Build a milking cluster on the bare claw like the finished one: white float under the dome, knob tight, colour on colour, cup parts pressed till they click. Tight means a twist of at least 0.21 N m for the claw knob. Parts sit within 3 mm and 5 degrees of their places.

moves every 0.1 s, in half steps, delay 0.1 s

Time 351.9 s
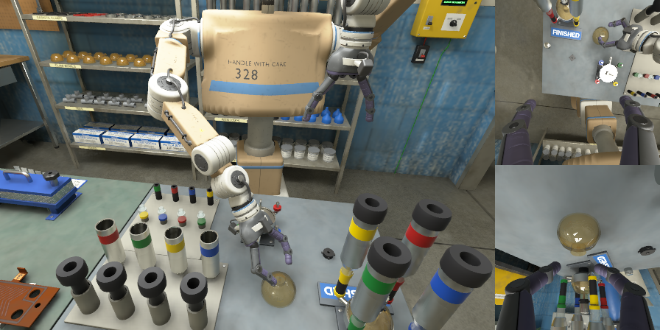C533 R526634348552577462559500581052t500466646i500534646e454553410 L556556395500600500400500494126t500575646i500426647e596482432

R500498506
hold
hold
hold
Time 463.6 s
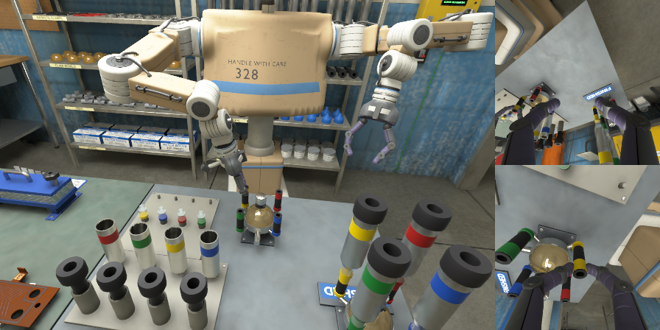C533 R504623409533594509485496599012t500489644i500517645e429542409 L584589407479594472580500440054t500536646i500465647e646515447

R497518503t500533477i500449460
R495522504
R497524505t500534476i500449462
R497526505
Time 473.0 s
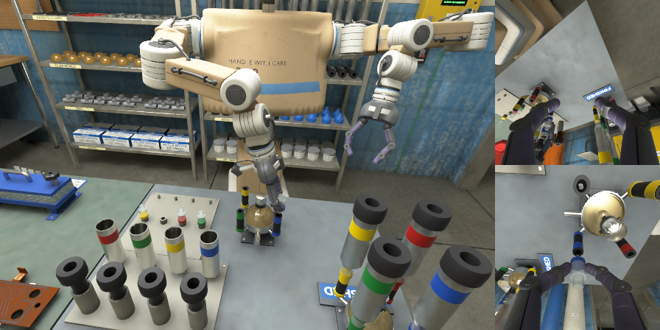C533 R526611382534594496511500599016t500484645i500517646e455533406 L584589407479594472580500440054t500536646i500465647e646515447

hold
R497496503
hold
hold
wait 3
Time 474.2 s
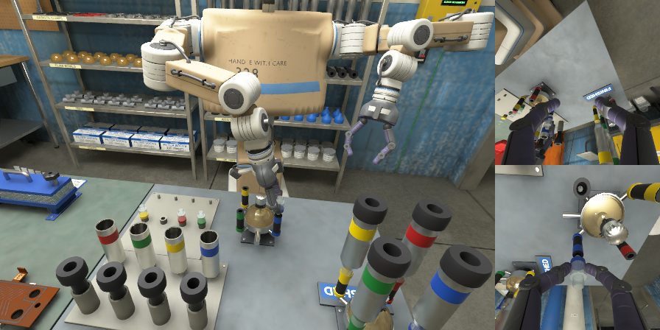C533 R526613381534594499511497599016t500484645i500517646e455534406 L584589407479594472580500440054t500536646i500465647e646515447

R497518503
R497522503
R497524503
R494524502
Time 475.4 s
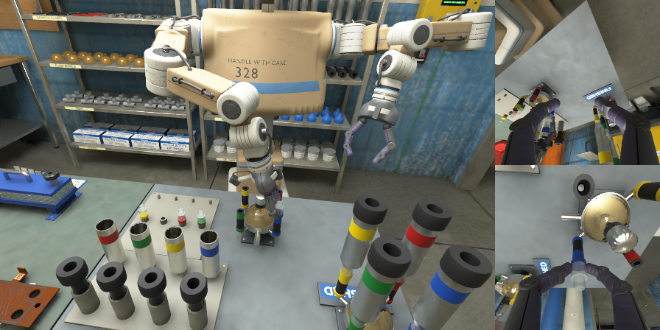C533 R526618381535594500510497599016t500485644i500518646e456537407 L584589407479594472580500440054t500536646i500465647e646515447

R495494504
hold
hold
hold
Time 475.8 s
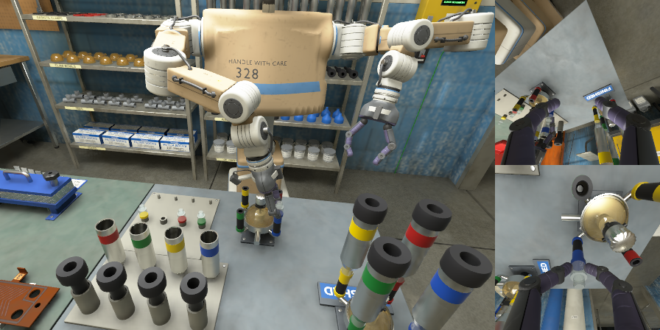C533 R526617381534594500511496599016t500485644i500518646e456536407 L584589407479594472580500440054t500536646i500465647e646515447

hold
R497498503t500520490i500468484
Rt500500499i500499500
Rt500498500i500502500
R497492503t500496500i500504500
R497468503t500490501i500510500
R497442503t500487501i500511500
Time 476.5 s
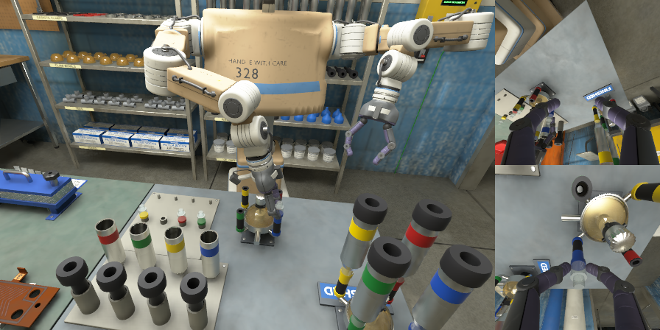C533 R525617381534594499511497599023t500482644i500521647e456536407 L584589407479594472580500440054t500536646i500465647e646515447

R488426505t500491501i500507500
R472428510
R437442519
R407466526
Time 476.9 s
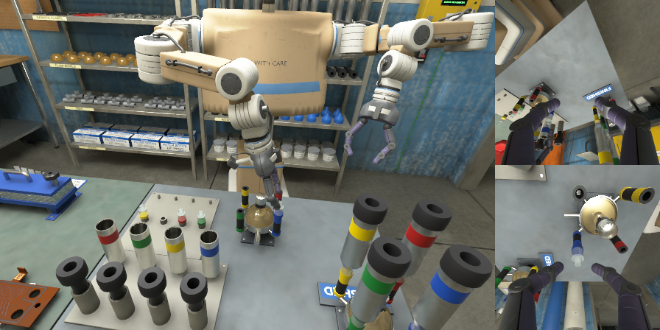C533 R523604382534594499511497599043t500470646i500530647e451529406 L584589407479594472580500440054t500536646i500465647e646515447

R388486529500498500500e390494509
R385500532
R384510533500500500500
R384518533500500500500
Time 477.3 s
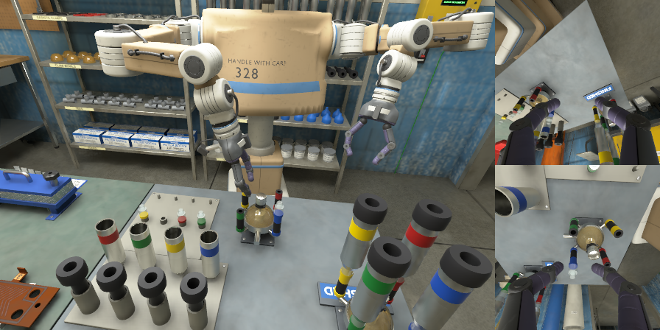C533 R503600387534594498511498599043t500470646i500530647e430527408 L584589407479594472580500440054t500536646i500465647e646515447

R385524532
R388530532498500501500
R390538530
R394546529
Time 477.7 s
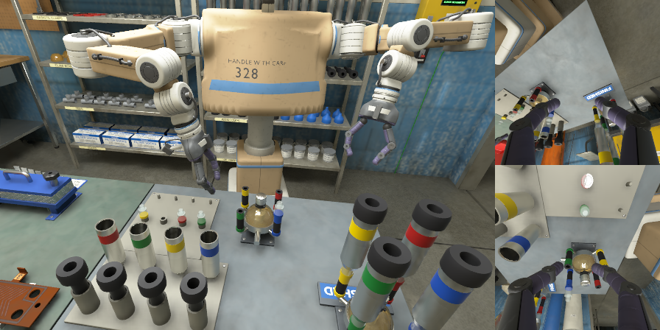C533 R480605393534594497511499599043t500470646i500530647e408531417 L584589407479594472580500440054t500536646i500465647e646515447

R401556529
R413566524
R436576517498500501500
R459582511e487528519
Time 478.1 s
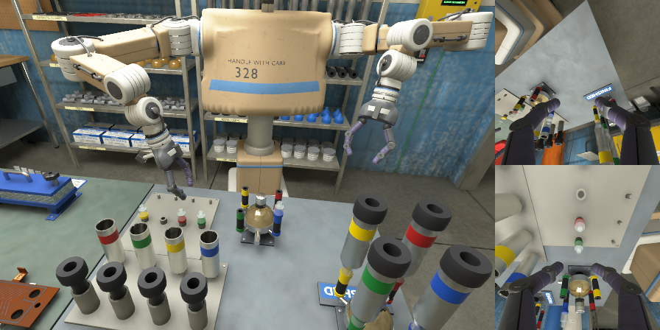C533 R460617398534594497511499599043t500470646i500530647e393536429 L583589407479594472580500440054t500536646i500465647e646515447

R481570508e500526506
R495548504
R501522502
hold
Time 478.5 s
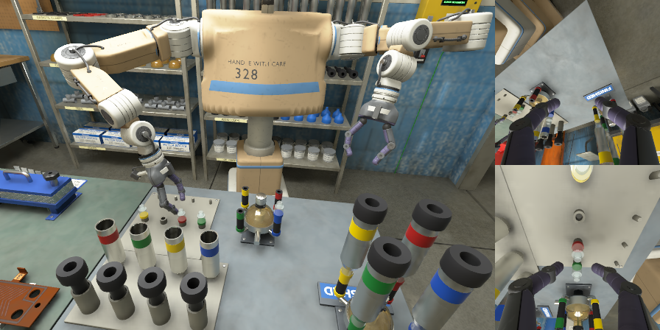C533 R454631400534594497511500599043t500470646i500530647e392542432 L583589407480594472580500440054t500536646i500465647e646515447

hold
hold
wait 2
R504498502
hold
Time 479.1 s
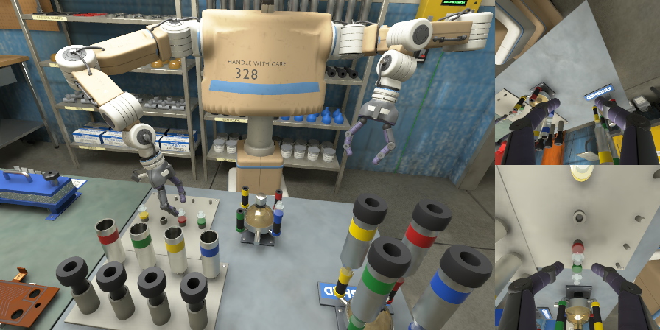C533 R454632400534594496511500599043t500470646i500530647e392542432 L583589407480594472580500440054t500536646i500465647e646515447

hold
R500496503
hold
R500500503t500504500i500495500
R501516502
R501534502t500504500i500495500
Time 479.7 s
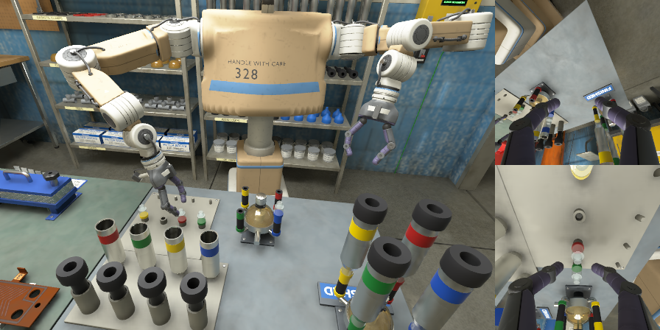C533 R455632400534594496511500599042t500471646i500529647e392543432 L583589407480594472580500440054t500536646i500465647e646515447

R500542503t500504500i500495500
R500540503t500504500i500495500
R498528501t500504500i500495500
R498518501t500504500i500495500
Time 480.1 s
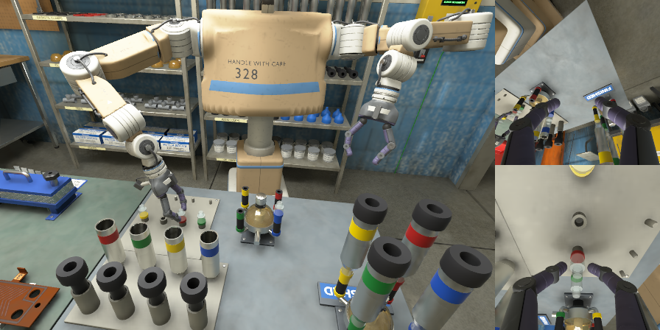C533 R455640400534594497511500599030t500476646i500523647e394547431 L583589407480594472580500440054t500536646i500465647e646515447

Rt500504501i500495500
Rt500504501i500495500
R500498503t500501500i500498500
Rt500515493i500477489
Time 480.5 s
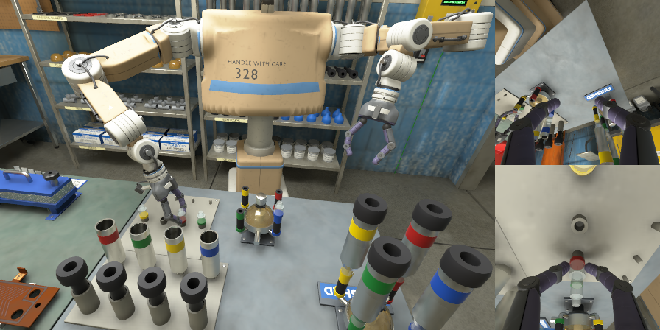C533 R455643400534594496511500599021t500481647i500518647e394548431 L583589407480594472580500440054t500536646i500465647e646515447

Rt500529484i500458473
R501494502t500538475i500449458
R501474502t500536476i500450460
R504448502t500536477i500449460
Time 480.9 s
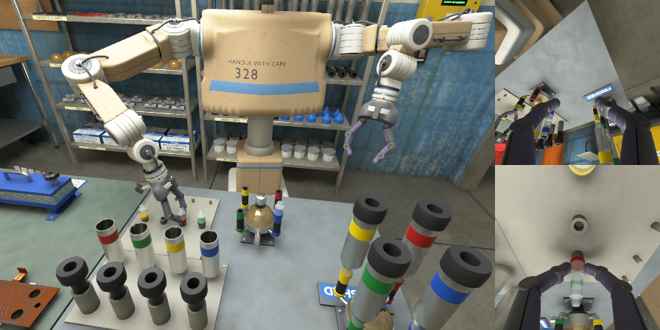C533 R455642400534594496511500599016t500483645i500516646e394548431 L583589407480594472580500440054t500536646i500465647e646515447

R519424504
R539408506
R563408507500498500500
R580414508e542468451
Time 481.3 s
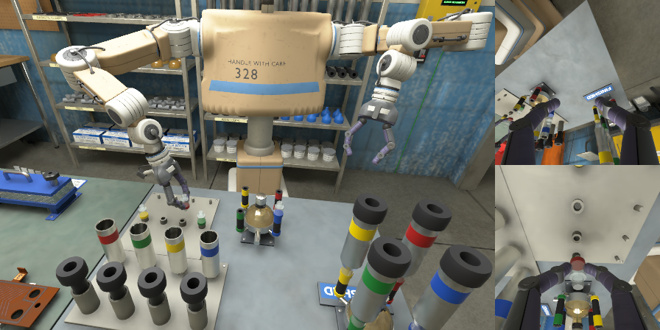C533 R460627400534594496512500599016t500484644i500517646e393542431 L583589407480594472580500440054t500536646i500465647e646515447

R591428512e554468444
R598436511
R603444513
R605448513
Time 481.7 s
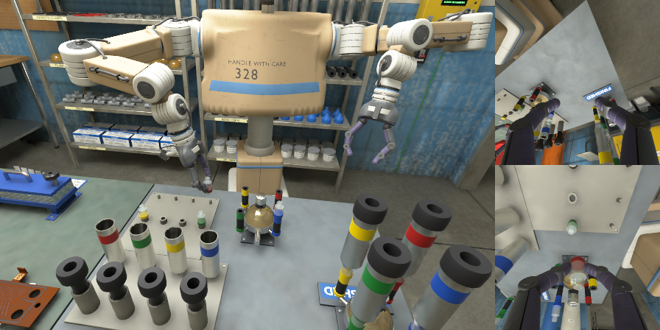C533 R479613402534594496511500599016t500484644i500517646e403536420 L584589407480594472580500440054t500536646i500465647e646515447

R607454515502500499500
R607460512
R608468513
R608474513
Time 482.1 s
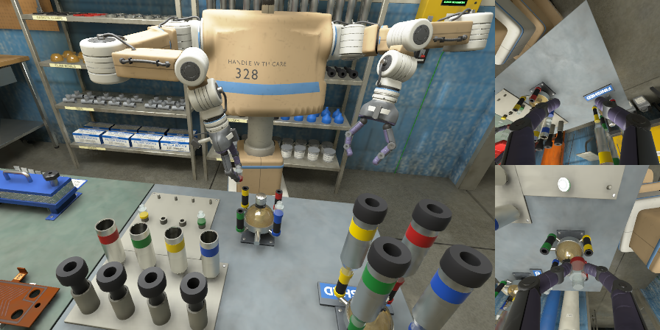C533 R501604404534594497511500599016t500484644i500517646e422532410 L584589407480594472580500440054t500536646i500465647e646515447

R611484514e612486481
R607496512e607492491
R588518512
R560536509
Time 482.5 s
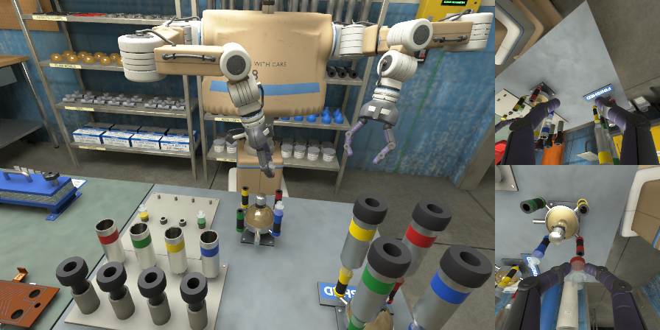C533 R523603406533594497511499599016t500484644i500517646e445529406 L584589407480594472580500440054t500536646i500465647e646515447

R528542505
R505536503
R497520503
hold
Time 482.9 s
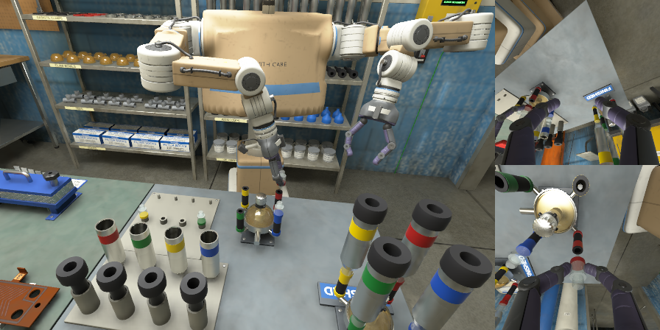C533 R529611407534594497511499599016t500484644i500517646e453534406 L584589407480594472580500440054t500536646i500465647e646515447

hold
R498498501
hold
R496504501503500500500
R496510501506500500500
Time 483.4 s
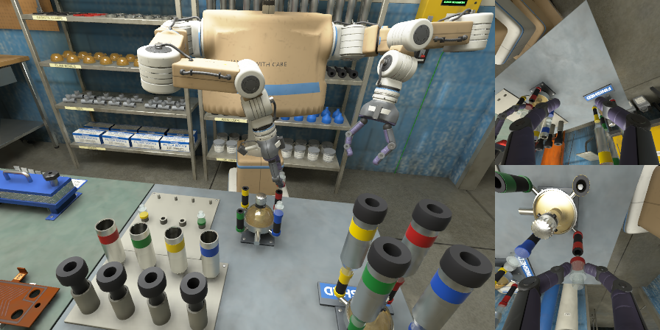C533 R529611407534594497511500599016t500484644i500517646e453535406 L584589407479594472580500440054t500536646i500465647e646515447

R496514501
R498516501
R497518503
R497518503
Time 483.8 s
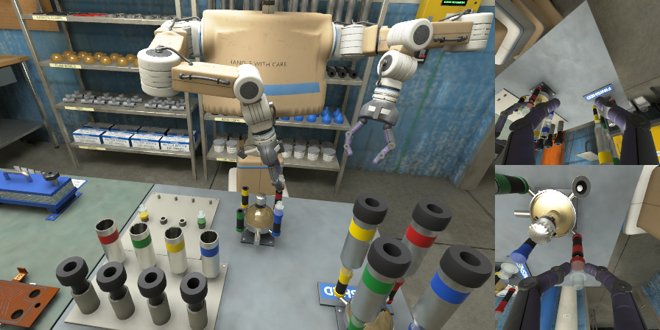C533 R529614407534594499511497599016t500484644i500517646e453537406 L584589407479594472580500440054t500536646i500465647e646515447

R497520503
R498520501
R497524503
R497526503
